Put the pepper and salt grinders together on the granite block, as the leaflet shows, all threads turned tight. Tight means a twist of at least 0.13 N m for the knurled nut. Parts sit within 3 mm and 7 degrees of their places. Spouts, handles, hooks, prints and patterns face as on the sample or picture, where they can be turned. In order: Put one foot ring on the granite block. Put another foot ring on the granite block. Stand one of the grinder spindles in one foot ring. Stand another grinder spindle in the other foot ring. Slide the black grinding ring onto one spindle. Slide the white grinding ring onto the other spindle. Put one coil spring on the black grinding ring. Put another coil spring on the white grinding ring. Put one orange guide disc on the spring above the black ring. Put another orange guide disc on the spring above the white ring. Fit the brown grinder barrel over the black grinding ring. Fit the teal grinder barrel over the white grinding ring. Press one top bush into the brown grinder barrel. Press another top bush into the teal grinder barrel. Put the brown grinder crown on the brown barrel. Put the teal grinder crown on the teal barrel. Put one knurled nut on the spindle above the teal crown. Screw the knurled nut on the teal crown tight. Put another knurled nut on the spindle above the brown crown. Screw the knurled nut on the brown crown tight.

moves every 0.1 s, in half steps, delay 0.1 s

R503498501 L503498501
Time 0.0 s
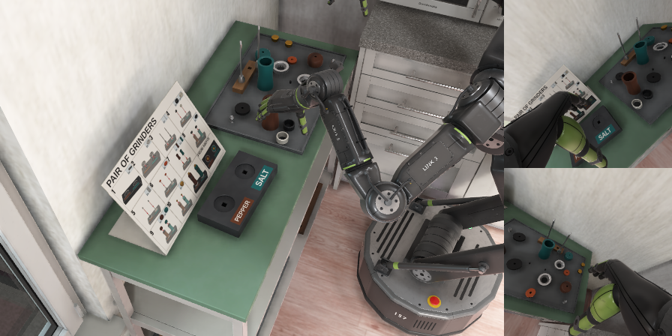C552 R570753607499600500417499555096t515488623i521606624m504606625r487607622l472604602e652736629 L519767498501600500584499445096t515512623i521394624m504394625r487393622l472396602e571756427

B501503502
B503509506
R501498497 L501498497 B507519511
L498500494 B510528517
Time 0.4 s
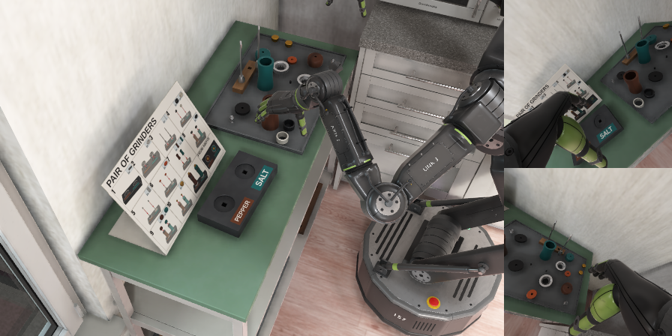C552 R568753605499600500416499554096t515488623i521606624m504606625r487607622l472604602e650736628 L518766495501600500584499446096t515512623i521394624m504394625r487393622l472396602e570756425

B513537523
B516544527
B518550530
B518554533
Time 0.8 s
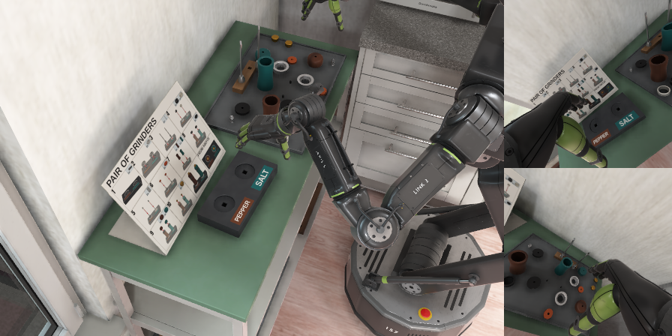C552 R546753585499600500412499548096t515488623i521606624m504606625r487607622l472604602e629736617 L504767472501600500588499453096t515512623i521394624m504394625r487393622l472396602e563756409

B519557536
B519558536
B519558536
B519556534
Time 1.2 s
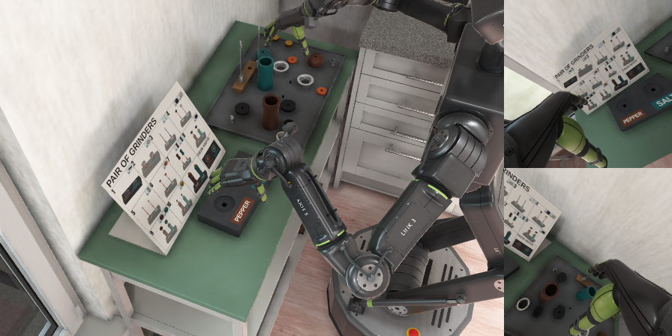C552 R518753554499600500408499538096t515488623i521606624m504606625r487607622l472604602e598736595 L488767437501600500593499462096t515512623i521394624m504394625r487393622l472396602e554756381

B518552532
B516547529
B514541526
B512534521
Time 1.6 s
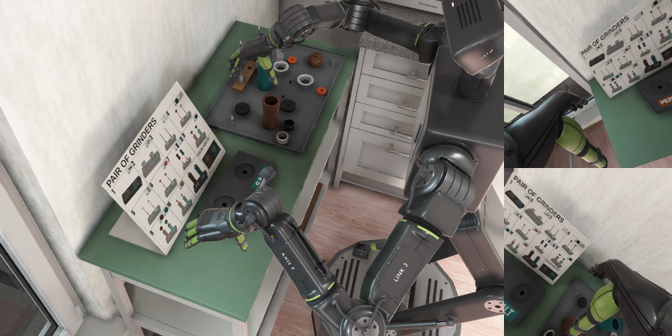C552 R495753524500600500404499529096t515488623i521606624m504606625r487607622l472604602e570736573 L478767405501600501596499471096t515512623i521394624m504394625r487393622l472396602e549756355

B509525515
B506516510
hold
hold
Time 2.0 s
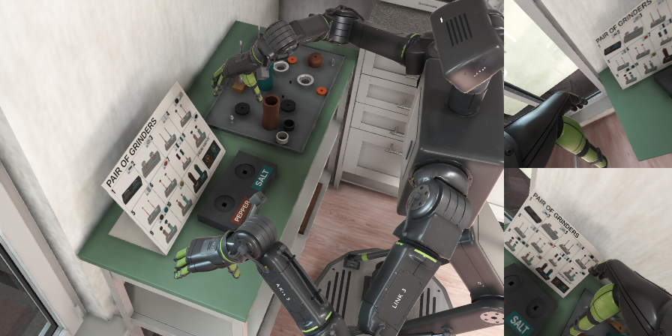C552 R487753511500600500403499525096t515488623i521606624m504606625r487607622l472604602e558736560 L474767391501600501597499476096t515512623i521394624m504394625r487393622l472396602e546756342

hold
hold
hold
hold
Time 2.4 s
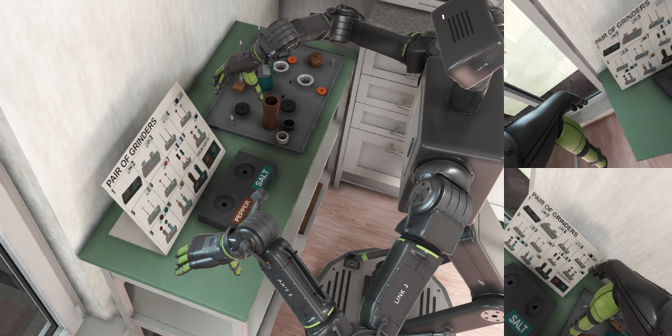C552 R488753512499600500403499525096t515488623i521606624m504606625r487607622l472604602e558736560 L475767392501600500597499475096t515512623i521394624m504394625r487393622l472396602e547756342

hold
hold
hold
hold
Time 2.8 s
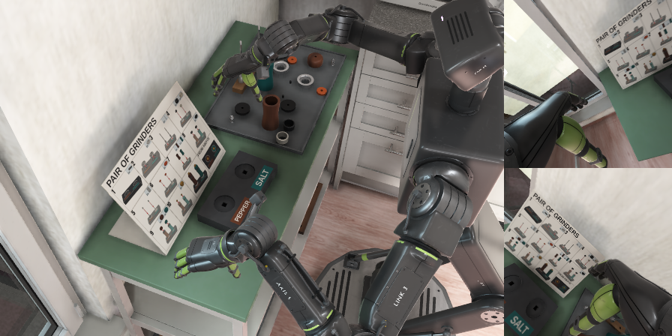C552 R487753511499600500403499525096t515488623i521606624m504606625r487607622l472604602e557736559 L474767391501600500597499476096t515512623i521394624m504394625r487393622l472396602e547756341

hold
hold
L502498500
hold
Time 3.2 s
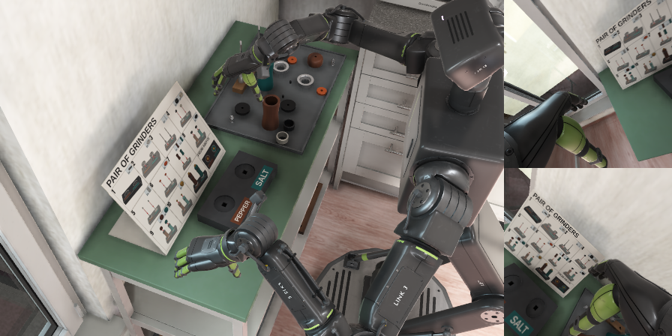C552 R487753511499600500403499525096t515488623i521606624m504606625r487607622l472604602e557736560 L474767391501600500597499475096t515512623i521394624m504394625r487393622l472396602e547756341

hold
Ri499500500m500496500
Ri497500500m500476497r500484501l500495502
Ri496500500m501450480r500456492l502471507
Ri496500500m502447456r502439465l506443491
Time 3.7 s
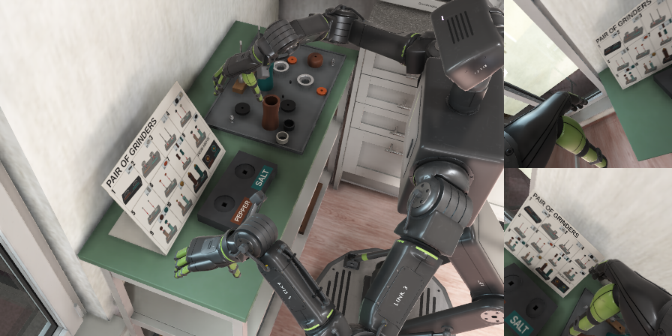C552 R487753511499600500403499525094t515488623i519606624m504588624r487595623l472600604e557736560 L474767391501600500597499475096t515512623i521394624m504394625r487393622l472396602e547756341

Ri497500500m502468458r503455448l507443463
Rm501489476l504470455
Rl500494469
Rm500499495l500500491
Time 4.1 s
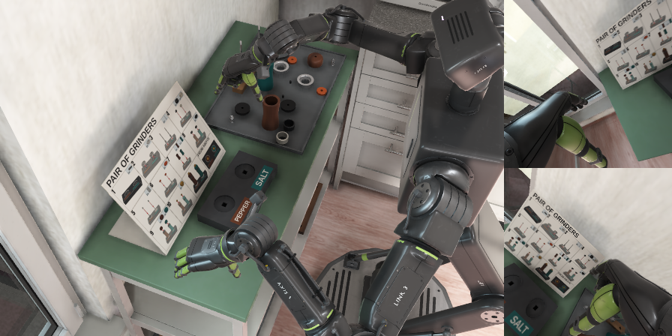C552 R487753511499600500403499525071t515488623i515604624m506544579r490540571l478538567e557736560 L474767391501600500597499475096t515512623i521394624m504394625r487393622l472396602e547756341

Rt500503501i500497501r500501496l501501496
Rt500512501i500488501
R504498504t500511501i500488501
Rt500506501i500497500r500500499l500500499
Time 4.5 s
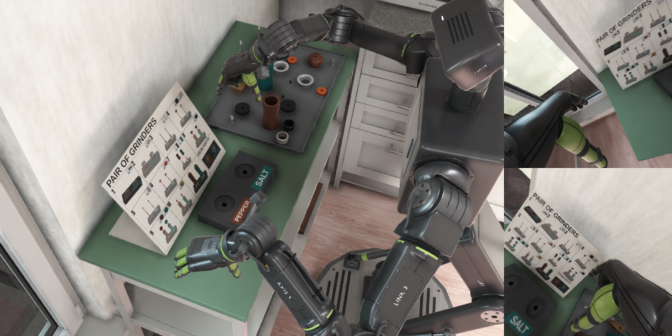C552 R487753511499600500403499525058t515496625i515595626m506543575r490540567l479539560e557736560 L474767391501600500597499475096t515512623i521394624m504394625r487393622l472396602e547756341

Rt500517501i500486501m500500498r500500498l500500498
Rt500502500i500498500m500500499r500500499l500499500
Rt501516500i501483500m500500498r500500498l500500499
Rt500495499i500506499m500500501r500500501l500500501
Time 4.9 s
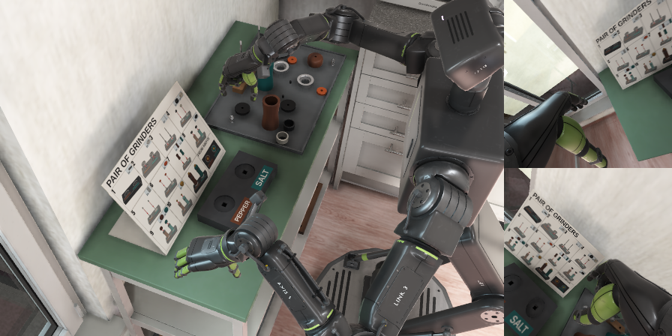C552 R487753512499600500403499525044t515506625i515586626m506544573r490540565l479539559e557736560 L474767391501600500597499475096t515512623i521394624m504394625r487393622l472396602e547756341

hold
R504498502
R506498504
hold
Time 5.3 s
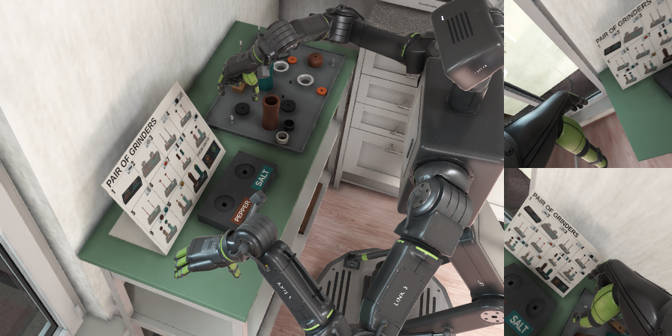C552 R487753512499600500403499525049t515503625i515591626m506543574r490540566l479539560e557736560 L474767391501600500597499475096t515512623i521394624m504394625r487393622l472396602e547756341

hold
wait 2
R502498498496500500500
R504502492492500498500
R505508486484500499500
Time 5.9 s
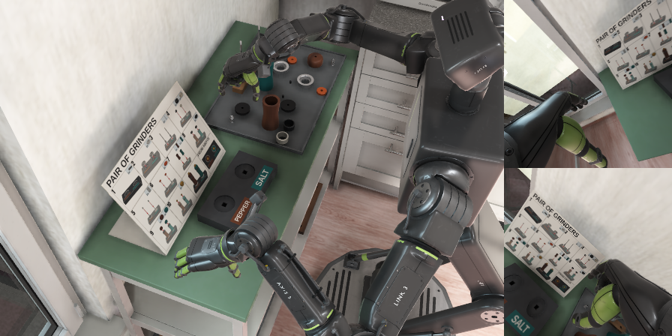C552 R488753511500600498403500525050t515502625i515591626m506543574r490540566l479539560e558736560 L474767391501600500597499475096t515512623i521394624m504394625r487393622l472396602e547756341

R507512480476500497500
R511514473470502495500e510518506
R513514467462504494500e514518509
R514510461454504492500e516524509
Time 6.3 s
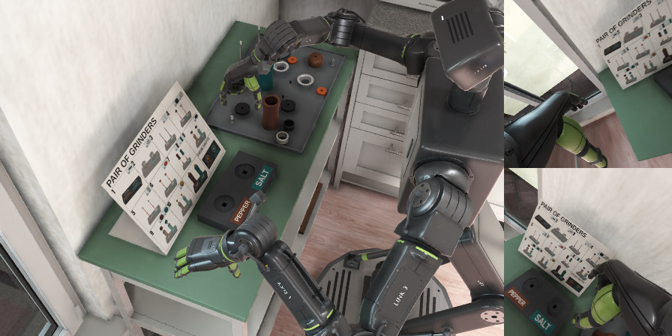C552 R489756505502598479403508525050t515502625i515591626m506543574r490540566l479539560e559740561 L474767391501600500597499475096t515512623i521394624m504394625r487393622l472396602e547756341

R518506457446506491500e520532509
R520500455439510489500e524536509
R520492455433512485500e526538509
R520480459427514481500e530540509
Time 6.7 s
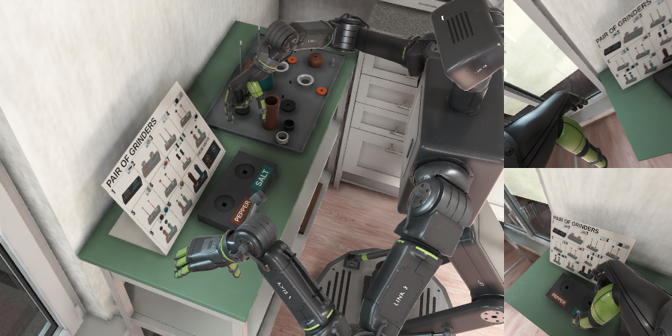C552 R493757494507580440406526523050t515502625i515591626m506543574r490540566l479539560e564746563 L474767391501600500597499475096t515512623i521394624m504394625r487393622l472396602e547756341

R521468467421518476500e537542510
R517454477415522472500e541542510
R512444493408526468500e545542510
R507432512404528464500e551542510
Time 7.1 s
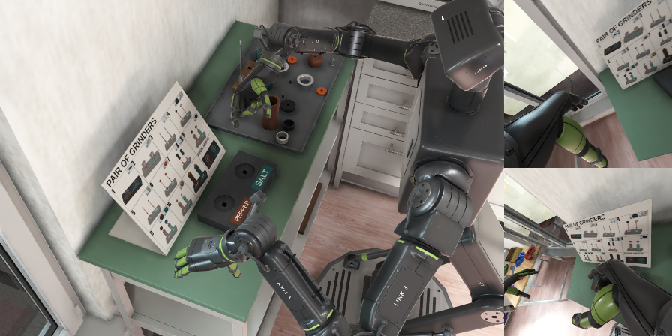C552 R496747486505528404417554511050t515502625i515591626m506543574r490540566l479539560e571755565 L474767391501600500597499475096t515512623i521394624m504394625r487393622l472396602e547756341

R500428536402528458500e552540510
R493428562398530455500e556538509
R486432591394532451500e562536509
R483444617390532449500e564532507
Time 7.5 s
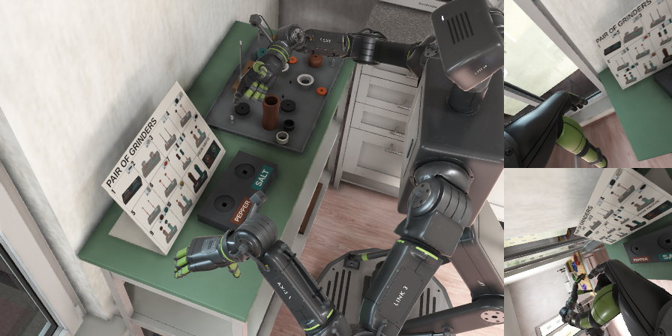C552 R494729496480455413437574476050t515502625i515591626m506543574r490540566l479539560e583763568 L474767391501600500597499475096t515512623i521394624m504394625r487393622l472396602e547756341

R480462641387532447500e566528505
R483484661385530447500e568524505
R488508675381532447500e570518505
R496536682380532449500e570514505
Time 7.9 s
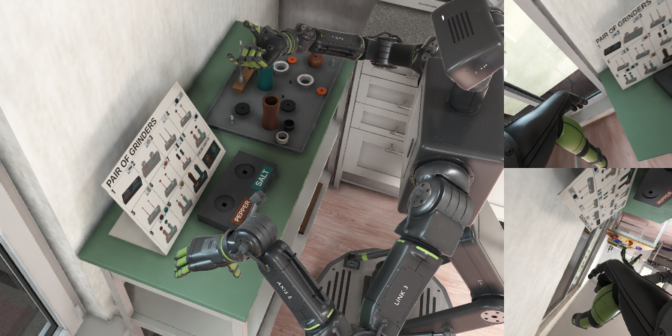C552 R488722531440423480454554430050t515502625i515591626m506543574r490540566l479539560e598769570 L474767391501600500597499475096t515512623i521394624m504394625r487393622l472396602e547756341

R512556682382534453500
R528562673388536459500
R543544650400540469500
R554528626417540476500
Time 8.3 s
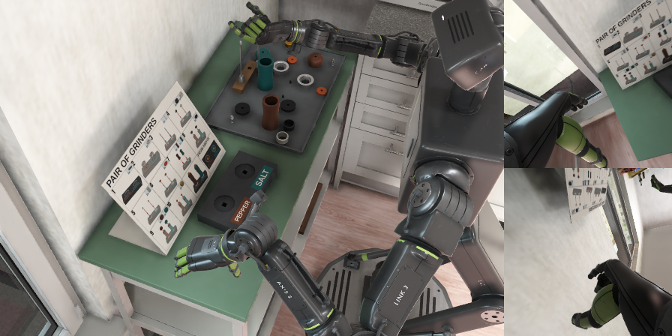C552 R491735573424463553443500418050t515502625i515591626m506543574r490540566l479539560e614769572 L474767392501600500597499475096t515512623i521394624m504394625r487393622l472396602e547756341

R559520599427538477500e543470516
R564524577433538477500e537468516
R567530557437536475500e533468515
R568538545437534475500
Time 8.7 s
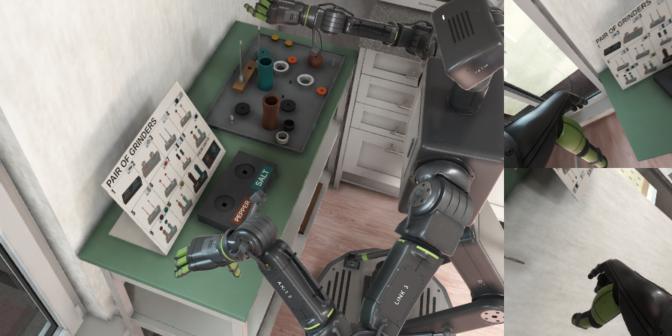C552 R505743595441514580420473446050t515502625i515591626m506543574r490540566l479539560e624763575 L474767392501600500597499475096t515512623i521394624m504394625r487393622l472396602e547756342

R568544541433534475500
R564550541429534479500
R558552537429532483500
R553552528429530487500
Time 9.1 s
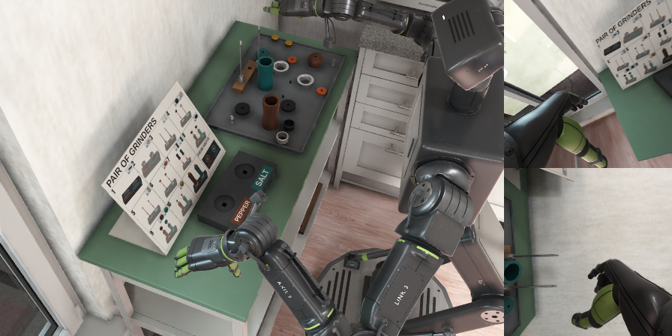C552 R520756604467563571406469483050t515502625i515591626m506543574r490540566l479539560e630757577 L474767392501600500597499475096t515512623i521394624m504394625r487393622l472396602e547756342

R549550518430526491500
R544546508432524493500
R540536498436522495500e506506496
R538528492440518497500e508506496
